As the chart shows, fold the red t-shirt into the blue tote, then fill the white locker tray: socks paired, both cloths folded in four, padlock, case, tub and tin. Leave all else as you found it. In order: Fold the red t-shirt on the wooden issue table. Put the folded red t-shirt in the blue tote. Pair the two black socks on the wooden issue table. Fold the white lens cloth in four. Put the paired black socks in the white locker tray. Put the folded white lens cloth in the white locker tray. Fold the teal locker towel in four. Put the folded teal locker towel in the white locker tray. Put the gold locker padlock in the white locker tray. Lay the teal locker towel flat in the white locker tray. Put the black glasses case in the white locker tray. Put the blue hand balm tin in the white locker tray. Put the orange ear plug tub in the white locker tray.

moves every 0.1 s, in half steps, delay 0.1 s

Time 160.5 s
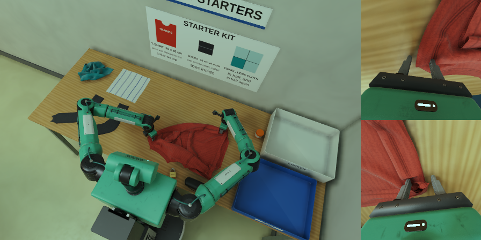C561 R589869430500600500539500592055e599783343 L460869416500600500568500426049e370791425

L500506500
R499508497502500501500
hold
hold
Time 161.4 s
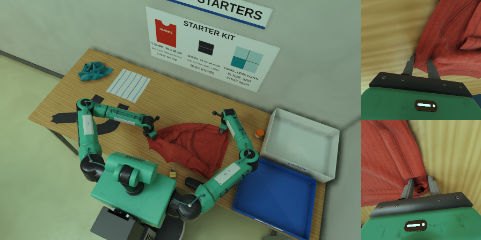C561 R588870429499600497539503592039e598783344 L461870415503600498568497427034e370791425

R496508489494500504490 L506506492
R496508489496500503493 L504504491496500498494
R495506487497500501500 L505504489496500498500
R495506487497500501492 L504506491496500498492
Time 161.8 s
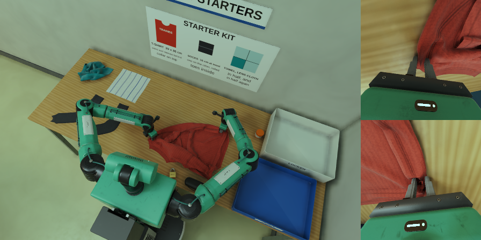C561 R588870428497600494539507592022e598784345 L462870414505600494568492427020e369792424

R495506487495500502500 L504504491497500496500
R497508488494500504494 L503504493495500496495
R495508487491500505500 L504504491492500494500
R495508487491500505500 L506504492492500494500
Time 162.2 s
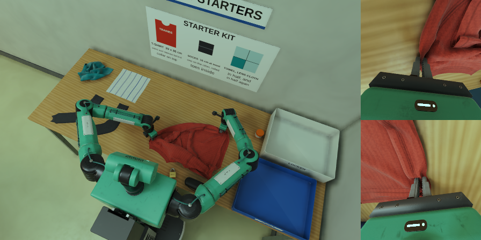C561 R587870426496599490539511592009e598784345 L463870413509599492568488427007e368793424

R495508487489500504500 L503504493494500495500
R496508489491500505500 L503504493495500496500
hold
R499508493
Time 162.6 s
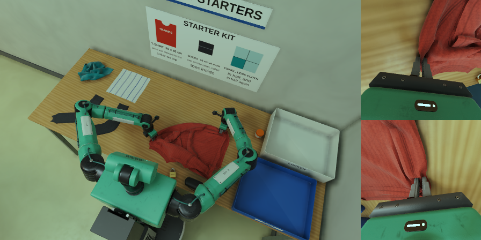C561 R586869425493599485539517591009e597785346 L464870412512598488567483428007e367794423

hold
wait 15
R499500493 L499496497501504503500
R498492490500500500500 L496488500503506504500
R497478488503500499495 L494474504506510505495
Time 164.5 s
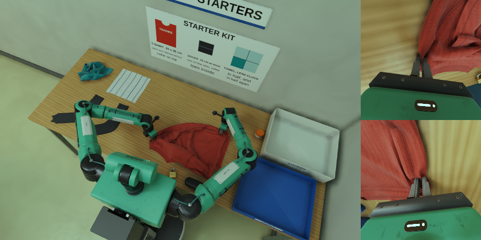C561 R586869425493599485539517591008e597785346 L464870412512599488567483427006e367794423

R498462486505500498500e514476484 L493462506510514507500
R498454486505500498500e514468480 L490454507513516510500
R498452486505500498500 L490454507513516510500
R498452486505500498500 L491454509511518510500
